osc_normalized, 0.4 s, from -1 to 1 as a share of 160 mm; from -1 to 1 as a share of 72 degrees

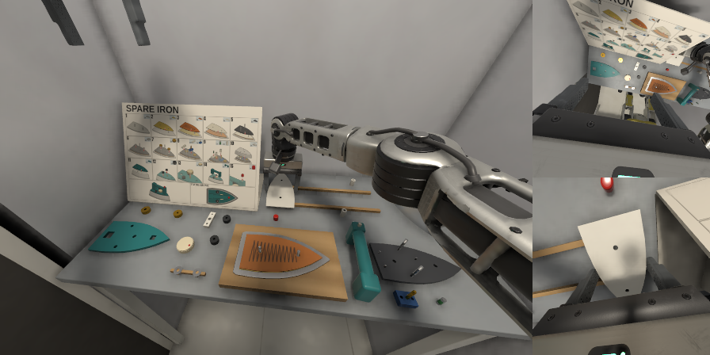R 574 -2 25, 0 0 -100, 2 100 0, 85. L 471 300 417, 0 0 -100, 0 -100 0, 110. Base. Camera 126 8 413, 79 7 -61, 9 -100 0

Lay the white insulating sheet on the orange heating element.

[-0.249, 0.008, 0.259, 0.000, 0.000, 0.000, -0.46, 0.000, 0.000, 0.000, 0.000, 0.000, 0.000, -1.00, 0.000, 0.000, 0.000]
